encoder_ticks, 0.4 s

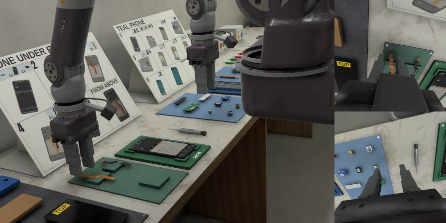R joints 10 31 29 108 0 12 -10, 385 -246 104, 0 0 -100, 0 100 0, 44. L joints -4 55 23 75 0 27 5, 507 157 35, 0 0 -100, 1 -100 0, 31. Torso joints 799. Base. Camera -75 730 428, 49 -80 -34, -87 -49 -9
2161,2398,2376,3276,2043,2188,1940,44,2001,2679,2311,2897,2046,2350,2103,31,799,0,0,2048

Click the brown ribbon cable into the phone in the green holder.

2161,2397,2376,3277,2043,2187,1940,44,2001,2730,2292,2844,2046,2370,2103,20,799,0,0,2048
